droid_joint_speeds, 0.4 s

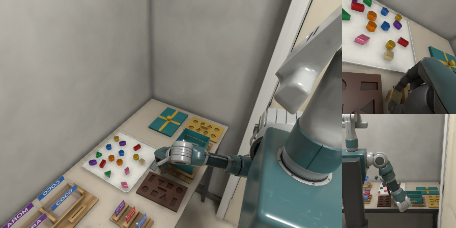R joints -10 26 -11 125 -7 -86 53, 408 -235 866, 0 -1 -100, 84 -54 1, 9, tips 15 29 124, 15 63 126, 6 45 65, -10 41 58, -21 41 53. Torso joints 787. Base. Camera 170 287 1628, 29 -72 -63, -92 -40 4

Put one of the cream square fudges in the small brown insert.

[-0.47, 0.51, -0.07, 0.21, 0.45, 0.76, -0.41, 1.00, 0.000, 0.000, 0.000, 0.000, 0.000, 0.000, 0.000, 0.000, 0.000, 0.000, 0.000, 0.000, 0.000, 0.000, 0.000, 0.000, 0.000, 0.000, 0.000]
